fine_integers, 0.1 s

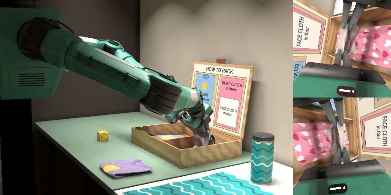R 734 -136 118, 56 36 -74, 76 13 64, 8. L 723 -46 116, 64 -26 -72, -76 -12 -64, 8. Base. Camera -74 -1432 493, 38 91 -15, 92 -39 0
73386,-13559,11750,16541,21709,9828,848,72307,-4577,11554,-19116,18728,-9962,792,0,0,0

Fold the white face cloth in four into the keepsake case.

72033,-13786,11242,16635,21761,9825,426,70947,-4796,11052,-19193,18740,-10011,443,1,-1,3
